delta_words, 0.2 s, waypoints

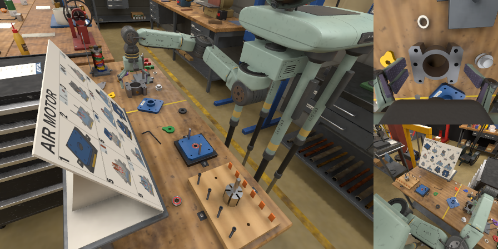R -235 502 904, 0 100 0, 92 0 39, 120. Base. Camera 524, 4 64 77, 100 -7 0

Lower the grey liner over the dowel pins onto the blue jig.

R down 12
